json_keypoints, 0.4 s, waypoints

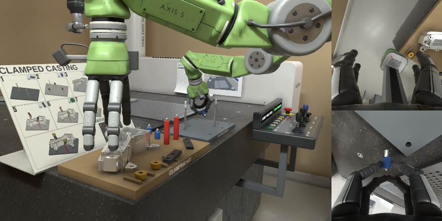R 527 -483 902, -6 -50 -86, 84 45 -32, 13, tips 19 -14 146, 18 15 146, -18 5 143, -18 -6 143. L 431 365 1024, 0 0 -100, 41 -91 0, 126, tips 18 74 147, 18 -74 147, -18 -74 147, -18 74 147. Base. Camera 144 763 1157, 41 -89 -20, -91 -42 2
{"right": {"points": [534.3, -422.8, 1005.8, 513.6, -490.5, 907.5, 541.1, -475.7, 897.0], "thumb": [18.5, -14.1, 146.0], "index": [18.4, 14.8, 146.2], "middle": [-18.4, 5.0, 143.1], "ring": [-18.4, -6.1, 142.9]}, "left": {"points": [430.2, 365.0, 1143.7, 460.8, 298.1, 1024.0, 400.3, 431.1, 1023.4], "thumb": [18.4, 74.0, 146.6], "index": [18.4, -74.1, 146.5], "middle": [-18.4, -74.1, 146.5], "ring": [-18.4, 74.1, 146.5]}, "base": [0.0, 0.0, 0.000]}

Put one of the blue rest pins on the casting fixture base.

{"right": {"points": [530.4, -411.1, 993.0, 511.6, -483.9, 898.9, 531.5, -483.7, 896.9], "thumb": [18.5, 1.2, 139.7], "index": [18.4, -7.2, 136.7], "middle": [-18.4, -7.0, 137.2], "ring": [-18.4, 5.8, 137.4]}, "left": {"points": [430.2, 365.0, 1143.8, 460.8, 298.0, 1024.1, 400.3, 431.0, 1023.4]}, "base": [0.0, -0.1, 0.000]}
